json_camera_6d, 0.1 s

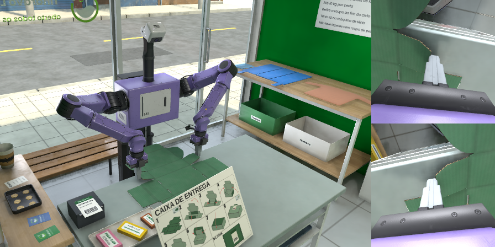R -238 262 1649, -3 89 45, 79 -26 56, 0. L 68 171 1869, -8 90 42, 79 -21 58, 0. Base. Camera 1001, 5 -90 -44
{"right": {"position": [-0.238, 0.262, 1.649], "rotation": [-0.614, -0.372, 0.695, 0.788, -0.256, 0.559], "gripper": 0.000}, "left": {"position": [0.068, 0.171, 1.869], "rotation": [-0.613, -0.377, 0.694, 0.786, -0.207, 0.582], "gripper": 0.000}, "base": [0.000, 0.000, 0.000]}

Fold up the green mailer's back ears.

{"right": {"position": [-0.220, 0.234, 1.651], "rotation": [-0.615, -0.373, 0.695, 0.777, -0.438, 0.452], "gripper": 0.000}, "left": {"position": [0.053, 0.154, 1.846], "rotation": [-0.614, -0.372, 0.696, 0.753, -0.010, 0.658], "gripper": 0.000}, "base": [0.000, 0.000, 0.000]}
